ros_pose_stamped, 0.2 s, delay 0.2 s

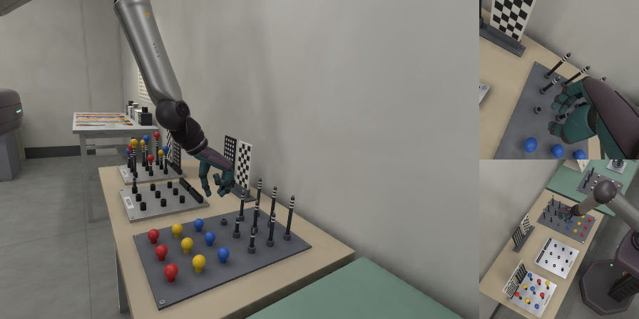R 569 28 938, 0 0 -100, 100 -3 0, 19, tips 15 30 125, 24 63 126, 6 64 125, -10 40 66, -22 39 59. Base. Camera 369 -553 1208, 40 87 -27, 91 -40 8
pose: {position: {x: 0.5693, y: 0.0279, z: 0.9383}, orientation: {x: -0.719, y: -0.695, z: 0.001, w: 0.001}}
gripper: {position: 0.0187}
thumb: {thumb_x: 0.0148, thumb_y: 0.0298, thumb_z: 0.1246}
index: {index_x: 0.0240, index_y: 0.0632, index_z: 0.1257}
middle: {middle_x: 0.0059, middle_y: 0.0638, middle_z: 0.1252}
ring: {ring_x: -0.0097, ring_y: 0.0401, ring_z: 0.0658}
little: {little_x: -0.0217, little_y: 0.0387, little_z: 0.0593}
base: {forward: 0.0000, left: 0.0000, turn_left: 0.000}

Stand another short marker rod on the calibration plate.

pose: {position: {x: 0.6122, y: -0.0325, z: 0.9204}, orientation: {x: -0.771, y: -0.637, z: 0.000, w: 0.001}}
gripper: {position: 0.0190}
thumb: {thumb_x: 0.0148, thumb_y: 0.0291, thumb_z: 0.1246}
index: {index_x: 0.0240, index_y: 0.0639, index_z: 0.1257}
middle: {middle_x: 0.0059, middle_y: 0.0637, middle_z: 0.1252}
little: {little_x: -0.0215, little_y: 0.0386, little_z: 0.0593}
base: {forward: -0.0001, left: -0.0001, turn_left: 0.000}
